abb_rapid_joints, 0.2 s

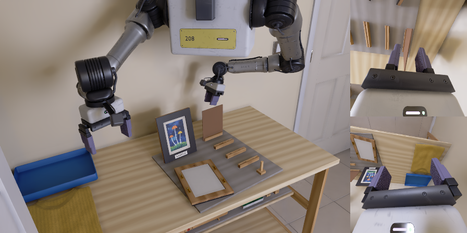R joints 56 16 -42 85 -130 115 -20, 590 -124 479, 2 3 -100, 90 -44 1, 94. L joints -48 15 -81 105 -61 -69 49, -179 -57 237, 27 -23 -94, -63 -78 1, 37. Torso joints 650. Base. Camera 1076 270 854, -81 -34 -47, -36 93 -7
T_ROB_R: MoveAbsJ [55.8,16.4,-42.3,85.1,-130.4,115.2,-19.9], vmax, fine, tool0;
T_ROB_R: g_MoveTo 94.0;
T_ROB_L: MoveAbsJ [-48.3,15.3,-81.1,104.7,-60.8,-69.0,49.3], vmax, fine, tool0;
T_ROB_L: g_MoveTo 37.3;
Set_torso [649.9];
Set_base [0.0,0.0,0.0];

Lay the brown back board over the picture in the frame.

T_ROB_L: MoveAbsJ [-46.2,14.5,-80.6,100.5,-59.7,-67.7,51.6], vmax, fine, tool0;
Set_base [-0.1,0.2,0.0];
